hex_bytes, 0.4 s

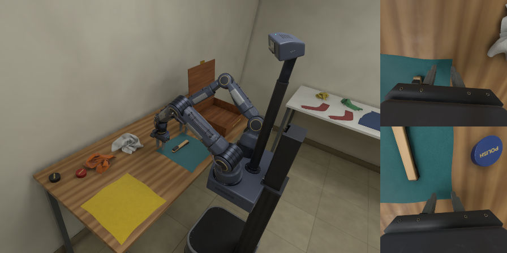R 53 966 1399, 0 100 0, -81 1 58, 36. L -94 968 1193, 0 100 0, -81 0 58, 35. Base. Camera 1006, 6 55 83, 99 -11 0

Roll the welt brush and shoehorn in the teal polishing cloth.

7D280E8F17EA8047E5AC17EC80E8D8800800800ADF800800800
